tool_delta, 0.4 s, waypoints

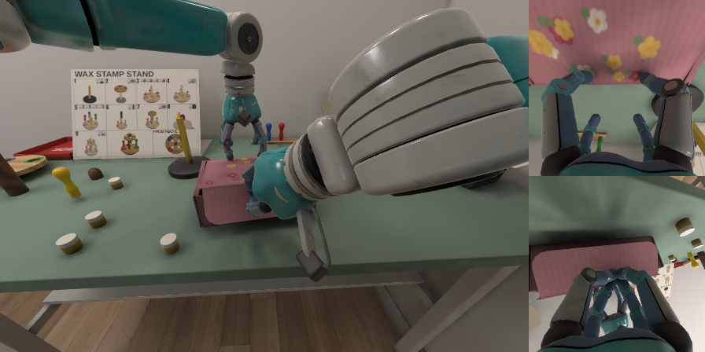R -9 167 227, -41 68 61, -73 -64 23, 2, tips 0 -8 121, 8 0 124, 0 8 123, -8 0 122. L -51 158 415, -2 99 15, -58 12 -81, 80, tips 0 48 123, 50 0 123, 0 -46 123, -46 0 123. Base. Head -3 30. Camera 1101, 0 50 87, 100 0 0

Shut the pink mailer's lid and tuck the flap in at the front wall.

R528471501485486494499t500502499i497500498m500496498r502500499 L495499499501500500506t500505500i497500500m500500500r499500500 B500500500
